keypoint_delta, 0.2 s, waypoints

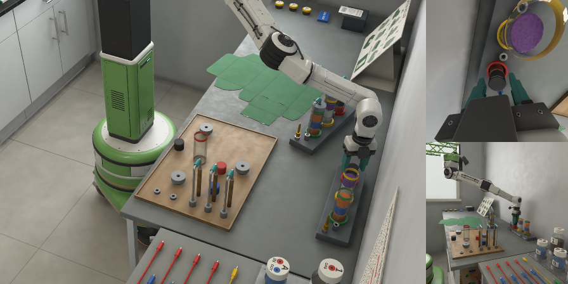R 541 1225 1330, 0 100 0, -99 0 -13, 52. Base. Camera 2121, 4 65 76, 100 -6 0

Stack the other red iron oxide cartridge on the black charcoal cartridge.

R498489501 B500500500
